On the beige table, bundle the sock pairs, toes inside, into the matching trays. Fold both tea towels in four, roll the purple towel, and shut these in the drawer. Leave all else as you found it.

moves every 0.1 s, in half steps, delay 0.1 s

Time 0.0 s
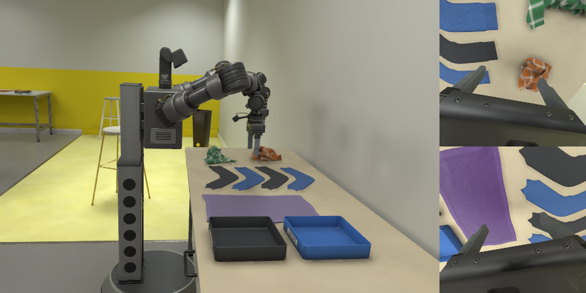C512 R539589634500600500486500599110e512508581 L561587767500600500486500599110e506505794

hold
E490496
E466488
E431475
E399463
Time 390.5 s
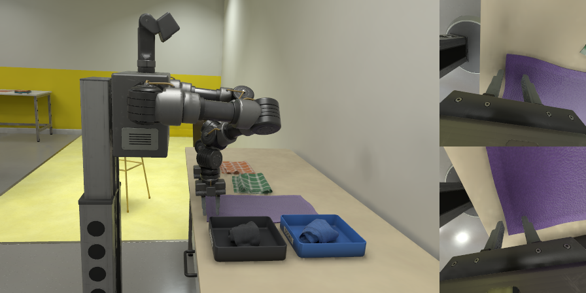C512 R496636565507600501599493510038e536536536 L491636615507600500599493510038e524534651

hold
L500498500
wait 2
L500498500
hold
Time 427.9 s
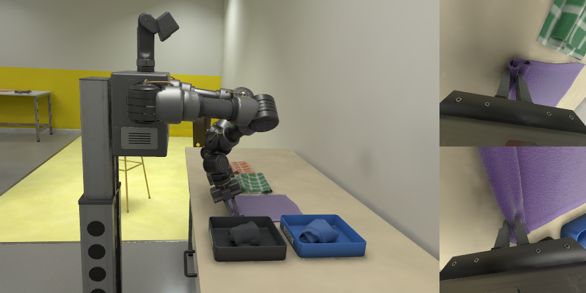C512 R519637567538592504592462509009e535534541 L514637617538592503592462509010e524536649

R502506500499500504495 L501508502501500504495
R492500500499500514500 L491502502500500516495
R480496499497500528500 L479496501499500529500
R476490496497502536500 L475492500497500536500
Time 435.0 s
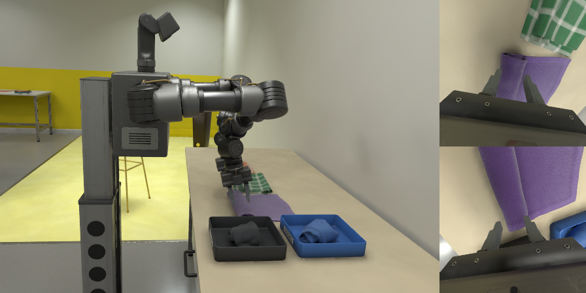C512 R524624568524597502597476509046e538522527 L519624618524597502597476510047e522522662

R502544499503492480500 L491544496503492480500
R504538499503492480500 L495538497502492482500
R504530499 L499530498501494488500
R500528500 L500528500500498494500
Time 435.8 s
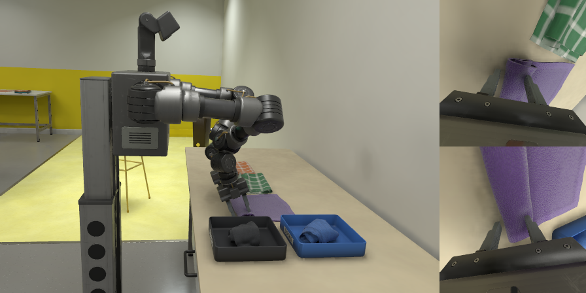C512 R525635568537593506592463515050e537534532 L518636617537593506592463515051e524534651

R506504501 L508506500
R508502502500500500490 L508504502500500500491
R508504502500500500490 L508504502
R508504500500500500495 L508504502500500500493
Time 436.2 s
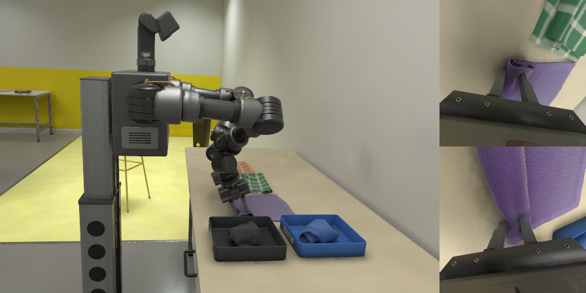C512 R526636568537593506592463514028e537535531 L519636617537593506592462515029e524535652

R508504500 L508504502
R510504500500500500490 L508506502500500500490
R510506500500500500490 L510508502500500500490
R510506500500500500493 L507510504501500502492
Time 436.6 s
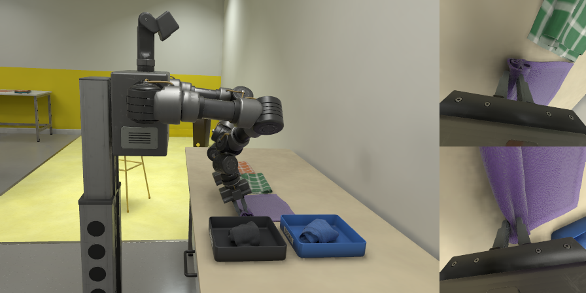C512 R528636568537593506591462515014e537535530 L521636617538592506591462514016e524535653

R508506500500500502493 L507510504501500502492
R504506499499500504495 L501510502499500504494
R486500497497500512495 L484504500497500514494
R468494494497500522500 L466498498496500526494
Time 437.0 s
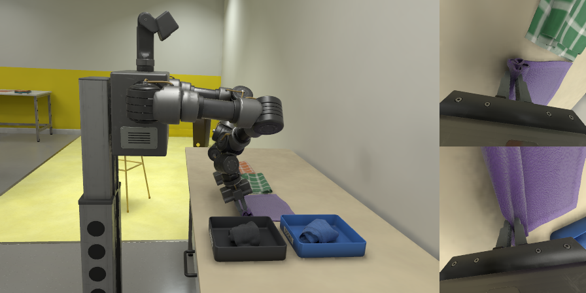C512 R528636568537593506592463515008e538535529 L521636617538592506591462514012e524534654

R454490493495500530500 L452494494496500532500
R453486490494502533500 L448490493496500534500
R453482490493502535500 L448486493495500538500
R454480493495500538500e505478470 L450482494494500540500
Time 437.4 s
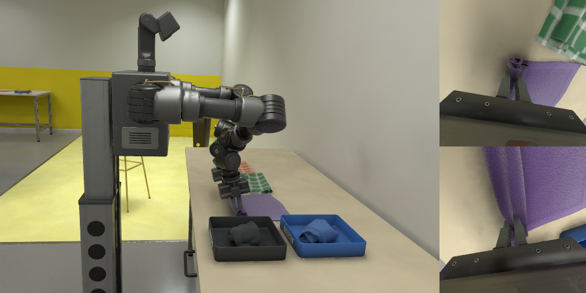C512 R521635567521598503596478515008e538532526 L514634616522597503596478515011e523532658

R460482494494500540500 L458482494494498542500e493482537
R468484494494500540500 L466484496494500542500e492484533
R486486497495500538500 L486486499495500538500
R504490499495500536500 L504490501495500536500
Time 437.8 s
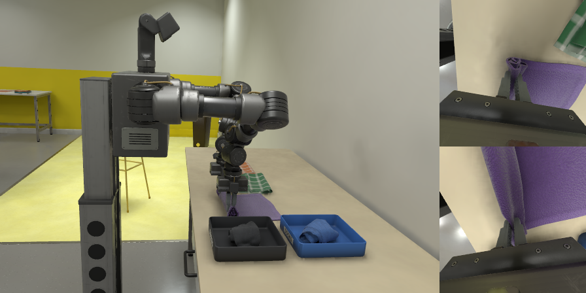C512 R514631566497600499599503515008e539529520 L506631615496600499599504516011e522529665

R524494504493500535500 L524494504496500534500
R536494505494500533500 L536494505496500534500
R542494506494500533500 L542494506496500534500
R544496507496500534500 L544496507494500533500
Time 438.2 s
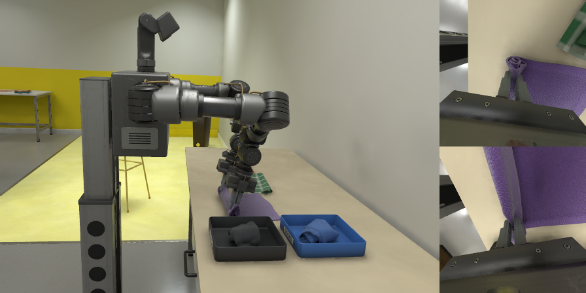C512 R517629566474596495595527515008e539529518 L509630616474596496595527515011e521528669

R544504505496500534500 L543504509494500533500
R544510505496500534500 L543510509496500534500
R538518505494500533500 L537516507496500534500
R530520505494500532500 L530520505496500532500
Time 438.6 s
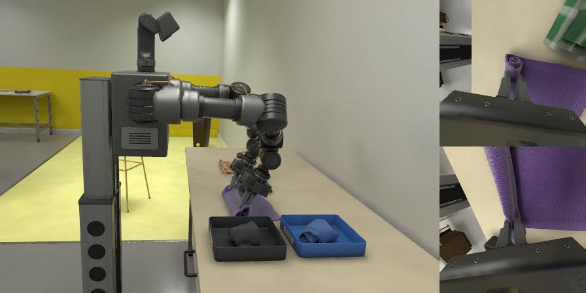C512 R526630568453588493587548514008e538532525 L518630617453588492587548513011e522531664

R514518503496500526500 L514518501498500526500
R500512500497500520500 L502514500497500520500
R488510497498500516500 L488510497498500516500
R483508496497500514500 L482510498499500514500
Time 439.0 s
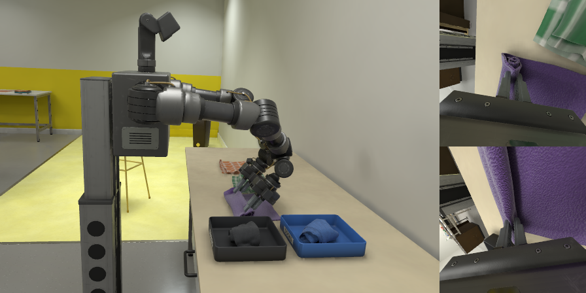C512 R529633568438578490577563512008e535538539 L522633618438578490577563512011e524537652

R486506499498500510500 L484508498500500510500
hold
hold
hold
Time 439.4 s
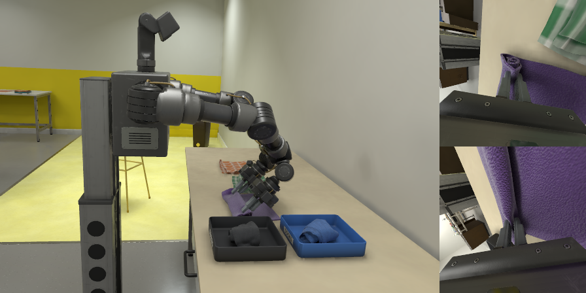C512 R527634568433573490573568511008e533541543 L520634617433573489572568511011e524539649

R499496498500500502516 L498496500500500500513
R500490498500500502522 L498490500500500500519
R502488499 L500490500
R504492501 L502492500
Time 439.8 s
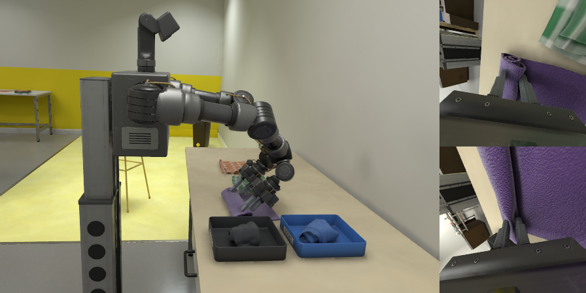C512 R527633568432573490572568511021e533541543 L520633617432573489572568511030e524539650

R510494500501500496500 L510494502501500496500
R518496502502500492500 L518496502502500492500
R526494502500500490500 L526494504502500492500
R530492505500500492500 L530492503502500492500
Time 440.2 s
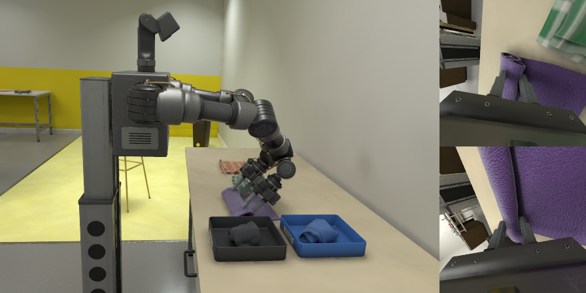C512 R530632568435575490574566512030e534539543 L522632618435575490574566512030e524537650

R528488505500500492500 L528488505502500492500
R522488503502500490503 L522486503501500488503
R514482501503500480500 L514482503503500480500
R508474500505500470506 L508472502505500470506e493454562
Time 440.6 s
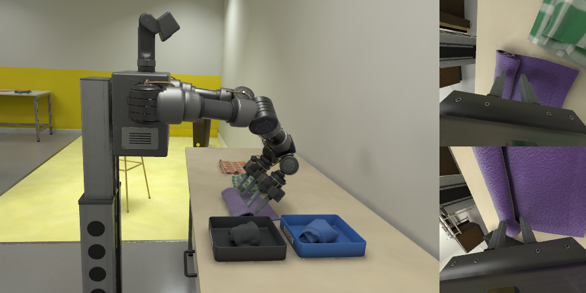C512 R535630569440579490578561512032e534536543 L527630619440579491578561512032e524535650

R504458501505500462500 L504460499505500464500e489440569
R500452500506500460503 L499452498506500460503
R490466500505500462500 L488468497505500462500
R480488497507500463504 L480488499505500462503
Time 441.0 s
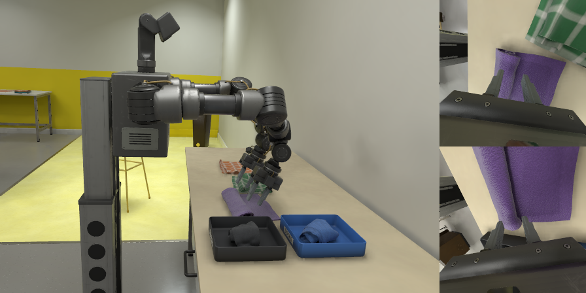C512 R535622569461592493591540514039e538526528 L527622619461592494591540514039e523524662

R476502496505500462500 L476504498505500462500
R476504496505500462503 L478504497505500462504
R474504498505498464500 L477502494505500462500
R474502496507498463503 L474502496505500462503
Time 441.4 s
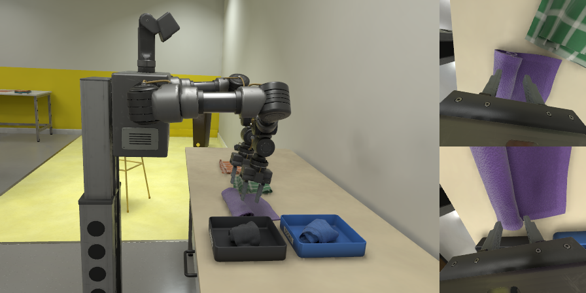C512 R531622568485599497598515515046e539522518 L523622618485599498598515516046e520521669

R476502496507500463500 L474502496505500462500
R476502496505500462503 L476502498505500464503
R476502496505500462500 L476500496507500463500
R478500497505500464500 L478500497507500465500e516496430
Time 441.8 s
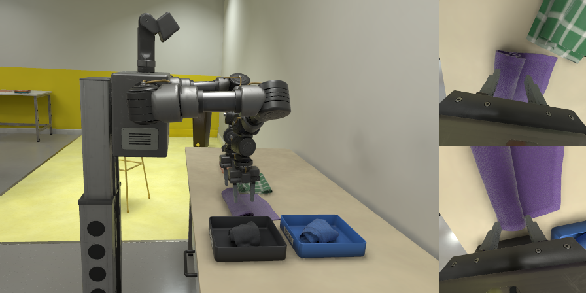C512 R526622568511599501598489516052e539521518 L518622617511599501598489516052e521520667

R484498498504500476500 L484500496504500476500
hold
L500498500
hold
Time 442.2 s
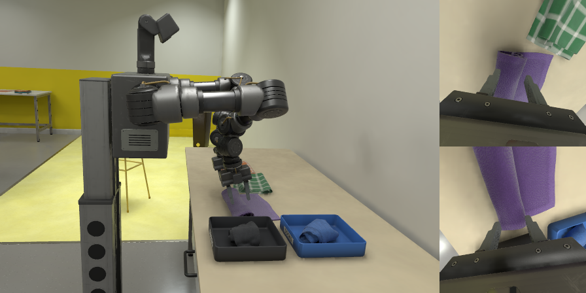C512 R524622567524597504596475515052e538521525 L516622617524597504596475516052e523520657

hold
hold
hold
hold
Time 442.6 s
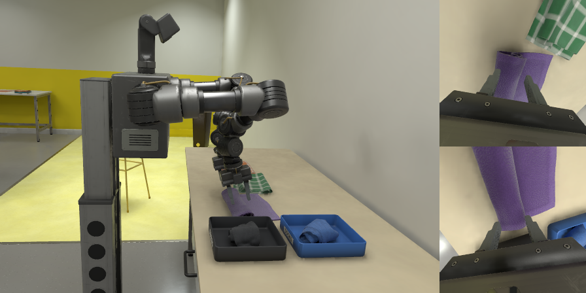C512 R524622567524597504596476515052e538521525 L516622617524597504596476516052e523520657

L500498500
hold
hold
hold
R508514502501498494500 L506516500501498494500
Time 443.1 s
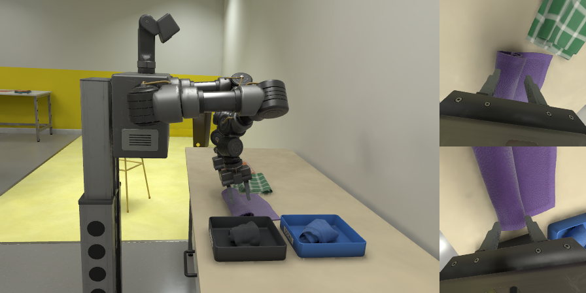C512 R524622567524597504596476515052e538521525 L516622617524597504596476516052e523519657

R517530504503496488500 L512530503501496488500
R519538505501494486500 L514538503502494484500
R516534504501494486500 L514534503501494486500
R507528504 L508530502502496490500
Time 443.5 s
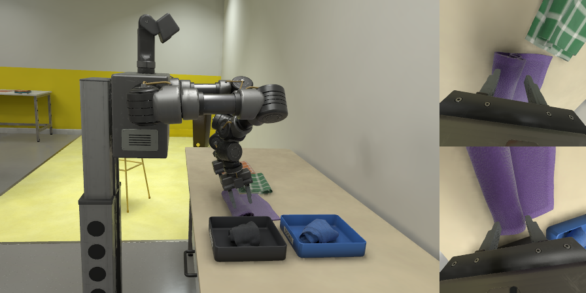C512 R526627568529595505594470517052e538526526 L518627617530595505594470518052e524524654

R502526500 L501526502
R500524500500500498500 L498522500
R500522498500500498493 L500520500500500500493
R504514501 L502514500
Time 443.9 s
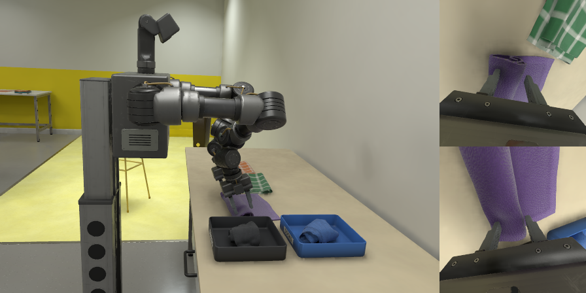C512 R527632568533594506592466518052e538531528 L518632618534594507592466519052e524530652

R506506501500500500488 L504508501500500500488
R506504501 L508504502
R506504500500500500492 L508504502500500500492
R506504500 L508504502
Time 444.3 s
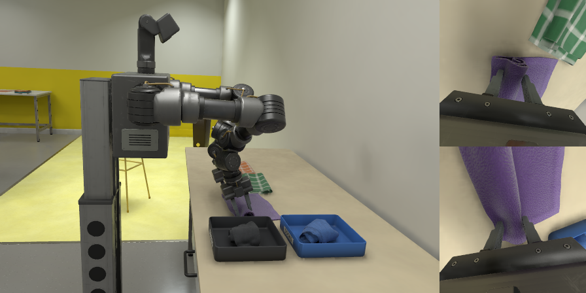C512 R528634569534594506592466518040e538533527 L519634618534594507592466519040e524532652

R508504502500500500495 L508504502500500500495
R508504502 L508504502
R508504502500500500490 L508504502500500500490
R508502502500500500490 L508504502500500500490
